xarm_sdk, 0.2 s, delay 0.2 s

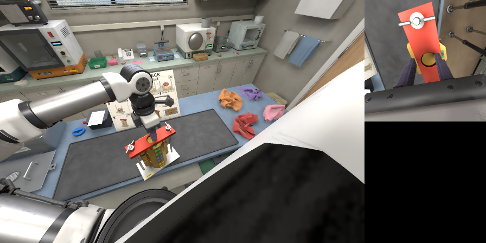R 535 -100 224, -4 4 -100, -100 -1 4, 40. Base. Camera 234 -44 611, 55 -37 -75, -56 -83 0
arm.set_servo_cartesian([534.7, -99.8, 223.6, 177.9, 2.1, -89.6])
arm.set_gripper_position(309)
base.move(0.0, 0.0, 0.0)

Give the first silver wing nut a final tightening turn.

arm.set_servo_cartesian([538.6, -97.7, 221.6, 177.5, 2.4, -92.6])
